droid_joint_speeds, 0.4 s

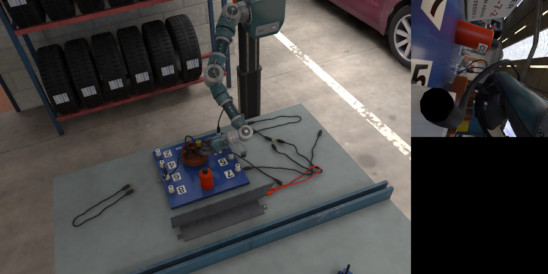R joints 53 36 -83 49 1 -103 57, 517 -518 87, -61 -73 -32, 69 -68 26, 1, tips 14 38 105, 19 62 107, 7 45 62, -10 43 56, -22 42 51. Torso joints 861. Base. Camera 1709 -774 1283, -71 17 -68, 32 94 -9

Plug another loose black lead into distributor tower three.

[-0.01, -0.01, 0.00, -0.03, 0.00, 0.02, 0.00, 1.00, 0.000, 0.000, 0.000, 0.000, 0.000, 0.000, 0.000, 0.000, 0.000, 0.000, 0.000, 0.000, 0.000, 0.000, 0.000, -0.001, 0.000, 0.000, 0.000]
